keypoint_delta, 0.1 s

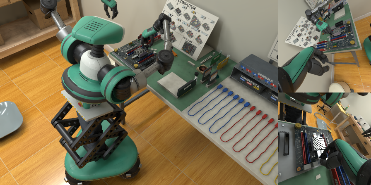R 47 1049 1379, -1 100 0, -100 -1 -1, 11, tips 15 30 124, 15 68 125, 7 44 75, -10 40 66, -21 39 59. L -199 939 1565, 1 100 1, -94 0 34, 13, tips 15 -33 125, 24 -61 126, 7 -61 126, -10 -41 66, -21 -39 59. Base. Camera 1964, -1 74 67, 100 1 0

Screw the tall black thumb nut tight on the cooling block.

R500500500496500499505500501t500503500i500499499m500500500r500500500l501500499 L500500500496500502504500499t500500500i500500500m500501500r500500500l500500500 B500500500
